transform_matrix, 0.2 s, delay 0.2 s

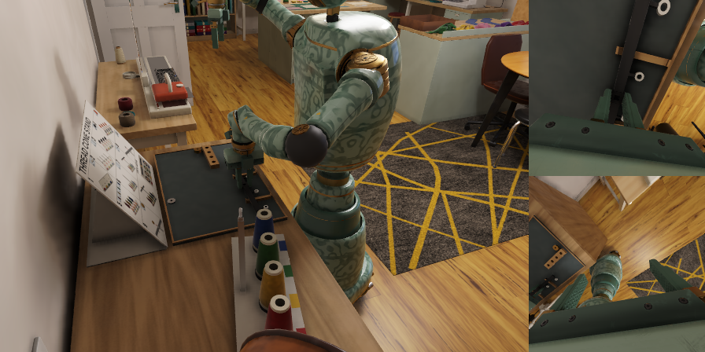R 360 -385 335, 0 0 -100, -34 -94 0, 110. L 386 159 31, 0 0 -100, -100 -8 0, 21. Base. Camera 581 1083 666, -23 -81 -54, -96 26 1
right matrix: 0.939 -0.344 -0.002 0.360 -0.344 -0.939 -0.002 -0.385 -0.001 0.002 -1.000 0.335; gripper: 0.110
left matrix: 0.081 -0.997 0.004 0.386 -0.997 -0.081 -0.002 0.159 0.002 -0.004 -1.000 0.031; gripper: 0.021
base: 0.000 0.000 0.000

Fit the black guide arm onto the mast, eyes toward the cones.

left matrix: 0.073 -0.997 0.005 0.391 -0.997 -0.073 -0.002 0.177 0.003 -0.005 -1.000 0.074; gripper: 0.000
